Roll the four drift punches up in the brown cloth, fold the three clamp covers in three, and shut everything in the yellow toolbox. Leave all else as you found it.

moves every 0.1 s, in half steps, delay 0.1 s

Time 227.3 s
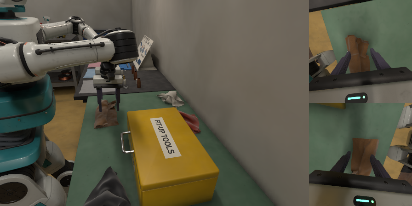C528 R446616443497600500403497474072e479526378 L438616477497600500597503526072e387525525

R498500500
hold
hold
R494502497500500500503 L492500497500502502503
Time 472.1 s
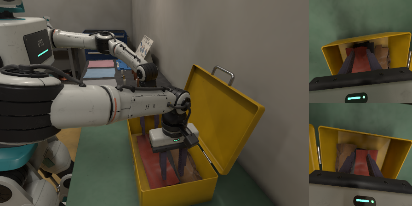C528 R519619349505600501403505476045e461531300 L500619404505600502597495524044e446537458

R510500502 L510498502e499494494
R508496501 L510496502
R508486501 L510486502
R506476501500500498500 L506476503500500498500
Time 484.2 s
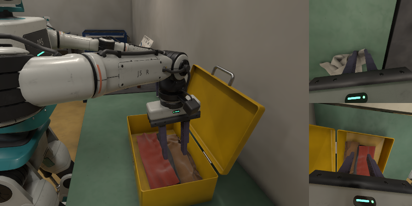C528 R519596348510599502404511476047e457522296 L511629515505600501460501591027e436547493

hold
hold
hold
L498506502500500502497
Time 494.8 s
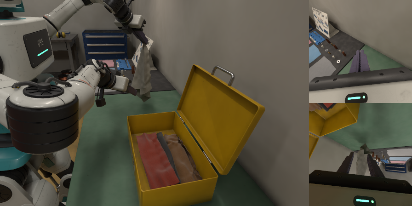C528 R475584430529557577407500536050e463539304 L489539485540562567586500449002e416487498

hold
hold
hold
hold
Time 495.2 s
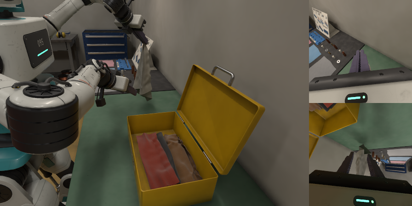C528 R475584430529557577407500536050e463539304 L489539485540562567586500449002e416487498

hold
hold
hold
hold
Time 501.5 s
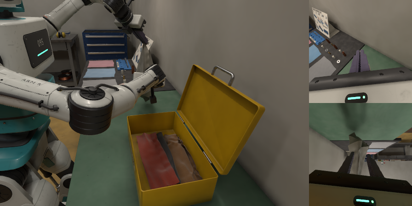C528 R488585457478547586402487483047e470550331 L489539485540562567586500449002e416487498

R494514525e501502520
R496514526e501504522
R496514526
R496512524
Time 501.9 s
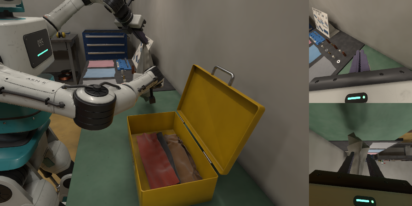C528 R487588462478547586402487482047e470551336 L489539485540562567586500449002e416487498

R497510520
R498508516
R498506512
hold
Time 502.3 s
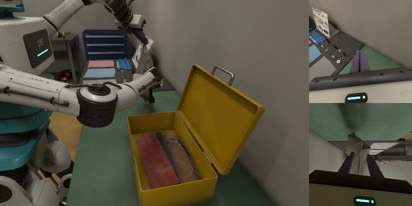C528 R486590466478547586402487482047e470553340 L489539485540562567586500449002e416487498

hold
R500500500
hold
R500500500500500500460
R500500500500500500460
R500500500500500500460
hold
R500500500500500500463
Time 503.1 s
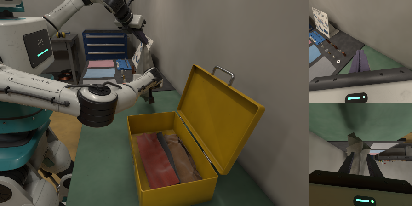C528 R486590467478547586402487483037e469553341 L489539485540562567586500449002e416487498

hold
hold
hold
hold
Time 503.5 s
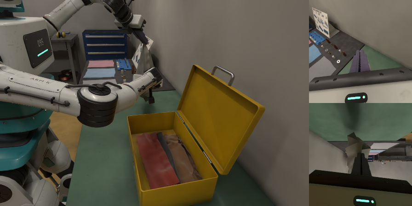C528 R486590467478547586402487483002e469553341 L489539485540562567586500449002e416487498

hold
hold
hold
hold
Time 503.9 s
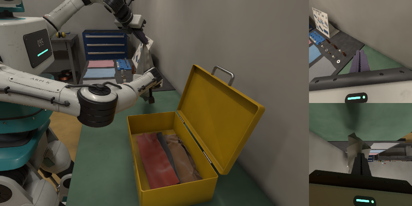C528 R486590467478547586402487483002e469553341 L489539485540562567586500449002e416487498

hold
hold
R501496492497500495500 L498500498498498500500
R503494480493500493500 L496500497492496497500
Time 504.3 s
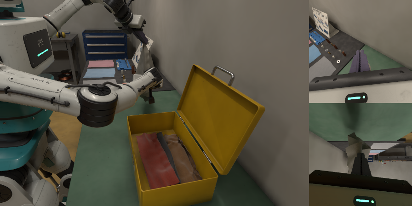C528 R486590467478547586402487483002e469553341 L489539485540562567586500449002e416487498

R505490468489498490500 L494502497486492496500
R506484460486498486500 L493502495483490495500
R507480453481498481500e509432471 L491502493481488495500
R507474444477498480500e505422468 L489502490477484494500
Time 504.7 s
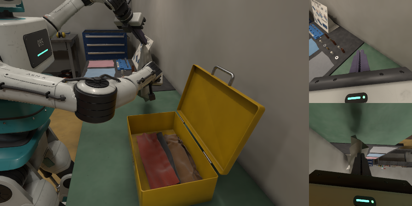C528 R487588460482555582402494483002e471546336 L488539484539567564589493454002e416488500

R507470442477500480500e500422472 L487504490475484494500e497500506
R509470443476500482500 L487504490473484494500e489508517
R507468444474500484500 L487504490473484494500e489512517
R506464446474502484500 L488506488472484496500
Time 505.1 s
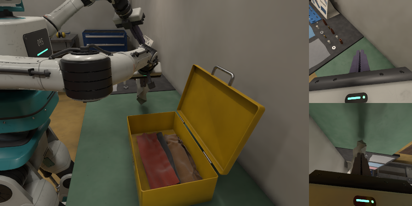C528 R489582448492570571402506483002e471529329 L486540481535576554593481468002e414489503

R507460444474502486500 L488504486472482496500
R507460444474502488500 L488504484472482496500
R506456448473504490500e484434501 L490506484472484498500
R506454450471504489500 L490506484472484498500
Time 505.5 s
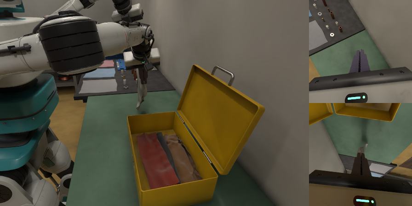C528 R490573435502583556402513483002e468515325 L483541478531585541595472485002e412491506

R503452454471504489500 L489506482474484498500
R502450460474502488500 L491504482476486498500
R504448464474500488500 L490502484478486501500
R503444466474502488500 L490502484478486501500
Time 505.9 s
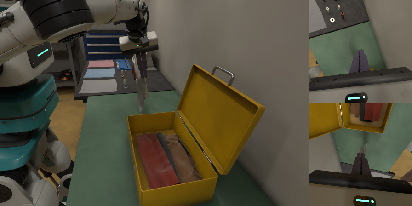C528 R491562425511592537403518482002e464502327 L481542474529592527595469503002e410494510

R501442468474502488500e473446528 L492502485478488501500
R501442470474500488500 L492502485480490501500
R500446476477500490500 L494500485482492501500
R500454484481500491500 L496500487486492500500
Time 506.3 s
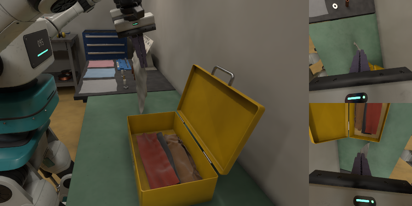C528 R492549417520596518405523479002e459491333 L479542471526596514594472517002e409496513

R502466488487500492500 L495502491490494500500e493498505
R501476492491502495500 L497502495494496501500
R501488496
R500496500498500500500 L500500500498500500500
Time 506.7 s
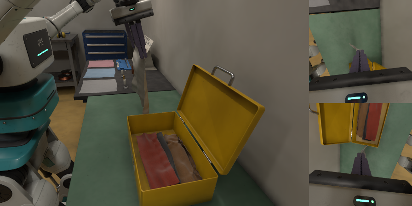C528 R492541414525597507406526477002e456486338 L478542469525596507594474523002e407496514

R500500500
hold
hold
hold
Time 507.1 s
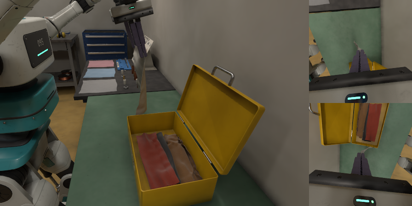C528 R492541414525597506406526477002e456486338 L478542469525597506594474523002e407497514

hold
hold
hold
hold
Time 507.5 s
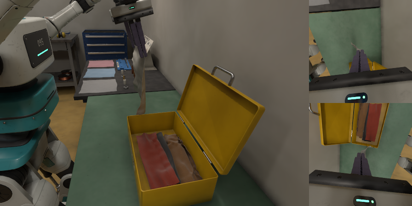C528 R492541414525597506406526477002e456486338 L478542469525597506594474523002e407496514

hold
hold
hold
hold
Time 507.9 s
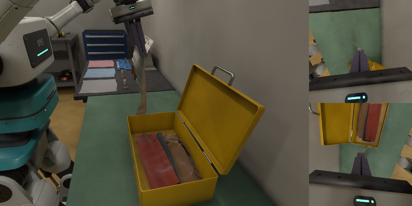C528 R492541414525597506406526477002e456486338 L478542469525597506594474523002e407496514

hold
hold
hold
hold
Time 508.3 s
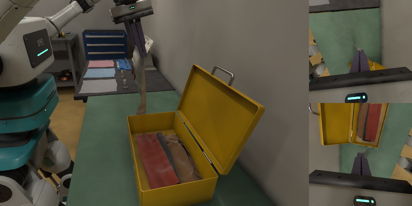C528 R492541414525597506406526477002e456486338 L478542469525597506594474523002e407496514

hold
hold
hold
hold
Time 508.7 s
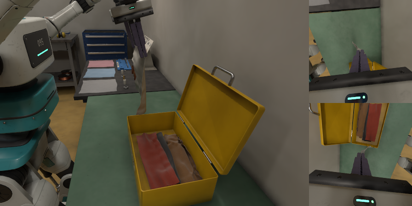C528 R492541414525597506406526477002e456486338 L478542469525597506594474523002e407496514

hold
hold
R500494498 L500496498
R501488496500500498500 L501490496
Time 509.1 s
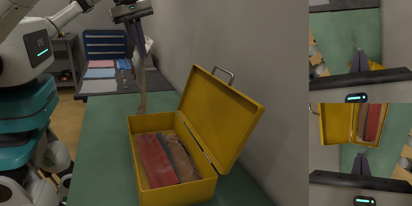C528 R492541414525597506406526477002e456486338 L478542469525597506594474523002e407496514

R501482492 L501484494500500498500
R502480490500500498500 L501482492
R502482484 L502486486
R506486477500500498500 L503490480500500498500
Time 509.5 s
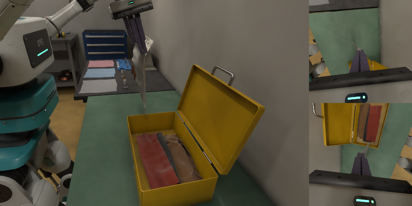C528 R492537413526596507407527477002e455485337 L478539467526596506593473523002e408495513

R508490465e492496470 L507494469
R509494455e492498460 L509498457
R513498443e496504451 L513500445
R516500434e496508445 L516500436
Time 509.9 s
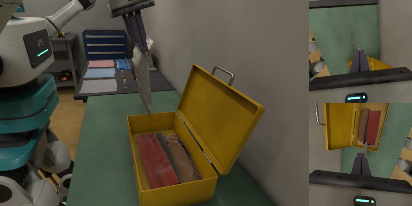C528 R494535404527596507407528477002e454484330 L480538459527596506593472523002e411493509

R518500426e493512440 L517500430
R518500422e491514440 L516500426
R519500420e489516440 L516500424
R518498422e487516443 L518500424
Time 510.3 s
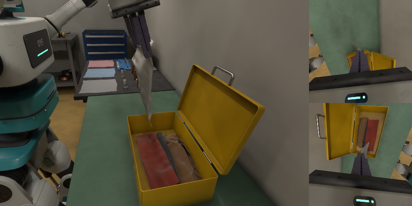C528 R498535388527596507407528477002e452487317 L483538443527596506593472523002e419490498

R518498426e486518447 L518500426
R515500427e485518451 L515500429
R513504429e485518455 L514504433500500500500
R512506433e484520457 L512506433
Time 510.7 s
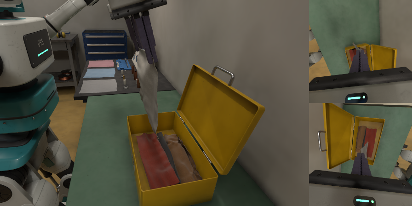C528 R501535371527596507407528477002e449491304 L487538426527596506593473523002e426487484

R513510431498500502500e486522459 L512512433
R511516431e484524459 L510516433500500502500
R510522435500500502500e484526461 L510520437
R507524442499500504500 L507524444500498502500
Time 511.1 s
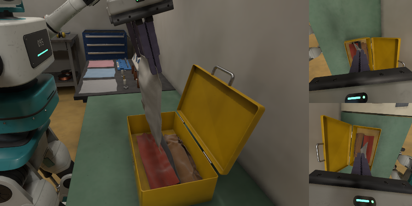C528 R504538356526596507407527476002e445496295 L489541411525597506594474523002e431488470

R503524456 L502526458500498502500
R501526470498500502500 L500528472499500504500
R497530481497500504500 L497532483497500504500
R494534489497500506500 L495534491497500504500e506508499
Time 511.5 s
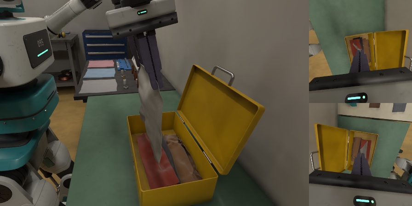C528 R504544347523597506406524476002e443501288 L490547402523597506594476524002e434491461

R493536491499500506500 L495536495499500506500
R493536493499500506500 L493536495499500506500
R493534495 L494534497499500504500
R494528497497500504500 L494530499499500504500
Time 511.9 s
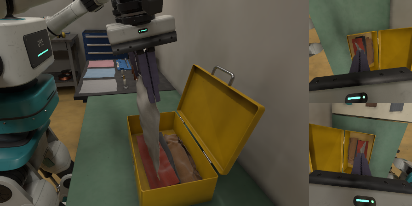C528 R503552345519598505405520476002e443505287 L488555400520598505595480524002e436494461

R496522497499500504500 L494524499499500504500
R498514500 L498516502499500504500
R498508500500500502500
hold
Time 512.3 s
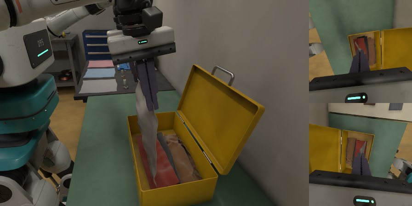C528 R502556345517598505405518476002e443507286 L488559400517598504596483524002e437496462

L500500500
hold
hold
hold
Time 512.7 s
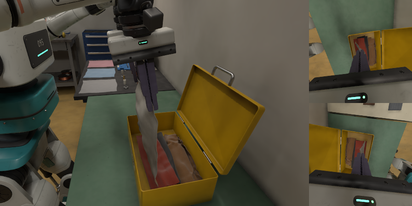C528 R502556345516599504404517476002e444507286 L488559400517598504596483524002e437497462

hold
hold
hold
hold
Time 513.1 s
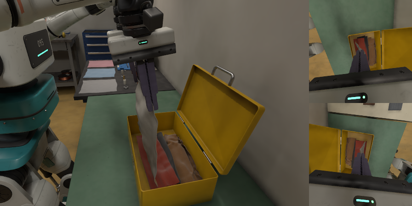C528 R502556345516599504404517476002e444507286 L488559400517598504596483524002e437497462

hold
hold
hold
hold
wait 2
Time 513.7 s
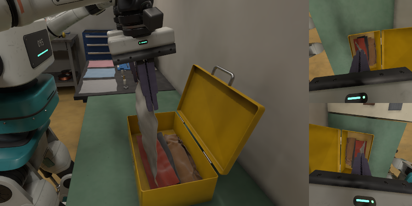C528 R502556345517599504404517476002e444507286 L488559400517598504596483524002e437497462

R502504500 L502504502
R506508501500500498500 L506508503500500498500
R510512502e500498500 L510514504
R512514502500500498500e502498502 L512516504
R516516502e504502503 L516516504500500498500
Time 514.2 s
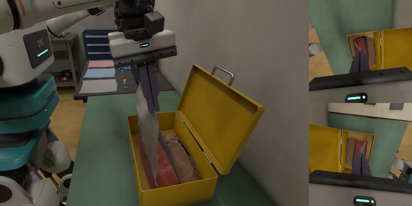C528 R503558345517598505405518476002e444507286 L489561401518598504595482524002e438497462

R520516503500500498500 L517516505
R522514503501500496500 L521514505502500498500
R521512505 L523512508502498498500
R523512506500500498500 L521512507501498496500
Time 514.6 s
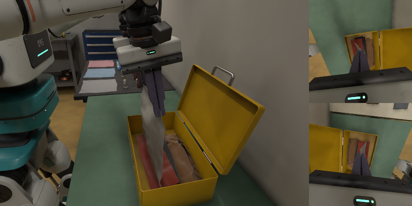C528 R507561346519598505405520476002e445507287 L493564401519598505595481523002e439500461

R523512506501500496500 L523512508501500496500
R524512504 L523512508
R524512504501500496500 L521512505500500498500e503504494
R521510505501500496500 L519512505501500496500
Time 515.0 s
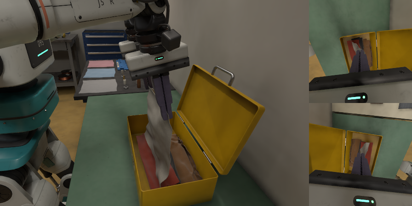C528 R512564348521598505405521476002e448508289 L498567403520598505595479524002e440502460

R518510503501500496500 L517510505501500496500
R514508502 L516508504501500496500
R510506502500500498500 L512506502
hold
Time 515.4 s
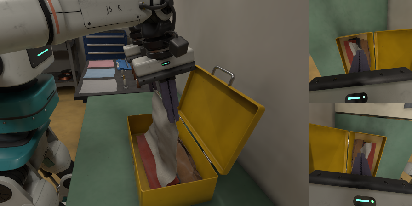C528 R516566349523597506406523476002e449509291 L502569404523597505594476524002e440503460

hold
hold
hold
L500500502
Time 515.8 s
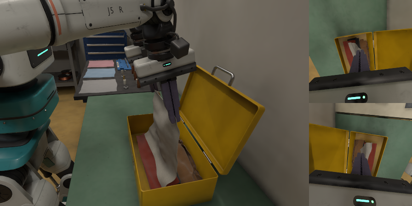C528 R517567349523597506406524476002e449509291 L502570404524597505594476524002e441503460

hold
hold
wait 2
R504502501500500498500 L504502501502500498500
R508506501 L508506503
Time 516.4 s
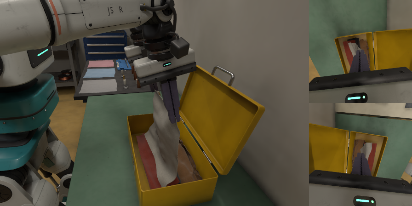C528 R517567349523597506406524476002e449509291 L503570404524597505594476524002e441503460

R512510502500500498500 L512510504500500498500
R516514502501500496500 L516514504501500496500
R519516505501500496500 L519516507
R519516505501500496500 L519516505501500496500
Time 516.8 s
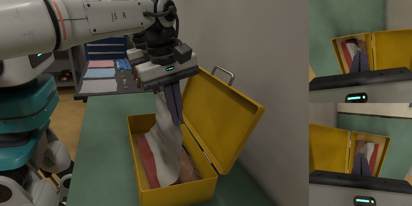C528 R520569350525597507406526476002e450510291 L505572405526596506594474523002e441505459

R520516503501500496500 L519516505501500496500
R521516505501500496500 L519518505503498496500
R523516506501500496500e507500509 L521518505503498496500
R523518506501500496500 L523516506501500496500
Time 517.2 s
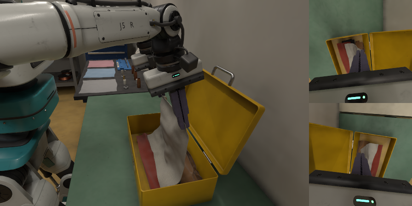C528 R524573351528596507407529476002e452511293 L510576406528596507593471523002e442508458

R523516506 L525516508
R521516505500500498500 L523516508500500498500
R516516502 L517518505
R508518499 L508518501
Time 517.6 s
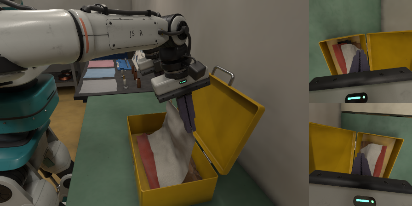C528 R529577352529595507408530476002e455512296 L515580407529595507592470523002e443511457

R496518497500500502500 L496518499500500502500e500502500
R486520496499500504500 L484520498499500506500
R481522495499500506500 L479520495499500508500
R479520493497500508500 L479520495499500508500
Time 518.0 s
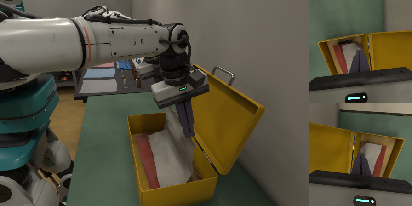C528 R528581352527596507407528476002e455513295 L514584407527596507593472523002e444513456

R479520495497500508500 L480520497499500508500
R481520495499500508500 L480520497499500508500
R483518495499500508500 L481518495499500506500
R484514496499500506500 L483516495499500506500
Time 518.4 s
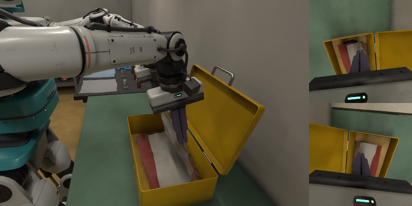C528 R523586350521598506405522476002e455515295 L509589406522598505595478523002e444515457

R486512496497500504500 L488512498
R490508496 L492510499497498504500
R496504499500500502500
L498502502500500500500
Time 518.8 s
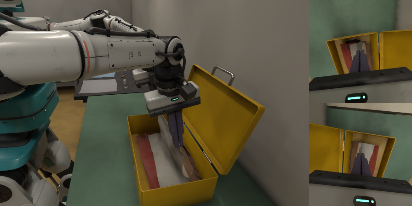C528 R521588350519598505405520476002e455516294 L507591405519598504595481524002e445516458

R500500500 L500500502
hold
hold
hold
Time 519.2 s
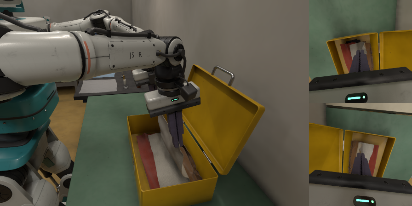C528 R521588350519598505405519476002e455516294 L507591405519598504595481524002e445516458

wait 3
R496502497 L496502499500500502500
R494506497500500502500 L494506499
R490510496499500504500e500494502 L492508499499500504500
R486512496499500504500e500498500 L488512498
R484512496497500504500e498500498 L484514498499500504500
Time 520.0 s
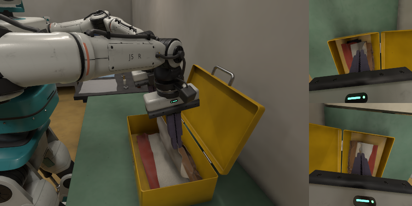C528 R520590349517598505405518476002e455515294 L505592405517598504595482524002e445517458

R483514495497500506500 L484514498499500506500
R483514495499500506500 L484516496499500506500
R483516495499500506500 L484516496499500506500
R483516495499500506500 L483516495499500506500
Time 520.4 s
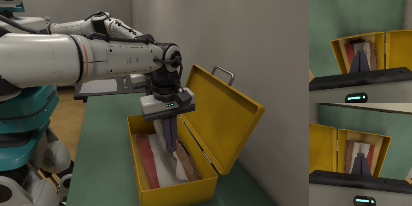C528 R516592349514599503404514476002e454516293 L502596404514599503596486524002e445518459

R483516495 L484514498499500506500
R483514495499500504500 L484514498e500498500
R484514496497500506500 L484514496499500504500
R484514496 L484514496499500504500
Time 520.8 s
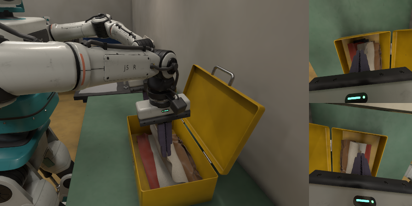C528 R512596348510599503404511476002e454517292 L499599403510599502597489524002e445519459

R486512496499500504500 L486512498499500504500
R488508496 L490508498499500504500
R492506497500500502500 L492506499
L496504499
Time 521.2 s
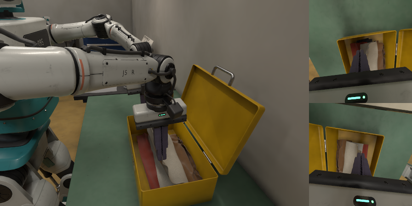C528 R509598347507600502403508476002e453518291 L496601402508600502597492524002e445520460

hold
R500500500
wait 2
R500504500 L500504502
R498506500 L498508500
